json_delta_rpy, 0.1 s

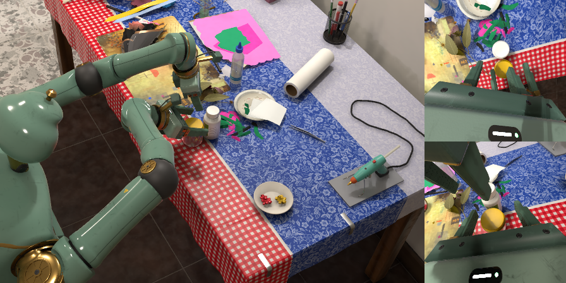R 716 88 851, 87 -4 -50, -3 -100 1, 80. L 739 121 904, 29 -5 -96, -45 -89 -9, 53. Camera 90 -917 2128, 37 54 -75, 86 -50 6

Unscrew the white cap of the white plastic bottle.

{"right": {"position": {"x": 0.4, "y": 0.0, "z": -0.2}}, "left": {"position": {"x": 0.4, "y": 0.2, "z": -0.5}}}
